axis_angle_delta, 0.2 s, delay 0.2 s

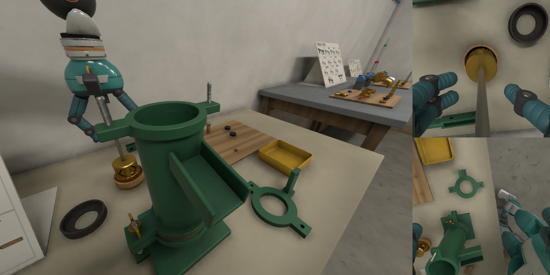R 362 -197 386, 0 1 -100, -88 -48 -1, 126, tips 0 -75 146, 12 74 147, -12 74 147. L 496 208 152, -1 0 -100, -45 89 0, 50, tips 0 34 145, 12 -34 146, -12 -33 146. Base. Head 0 30. Camera 198 0 310, 87 0 -50, 0 -100 0

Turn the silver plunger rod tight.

right position: 0.0 0.0 0.0; thumb: 0.0 0.1 0.0; index: 0.0 0.0 0.0; middle: 0.0 0.0 0.0
left position: 0.0 0.2 -1.2; rotation: 0.22 -0.49 -0.84 1.2; gripper: 5.1; thumb: 0.0 0.1 0.0; index: 0.0 0.0 0.0; middle: 0.0 0.0 0.0
base: 0.0 0.0 0.0
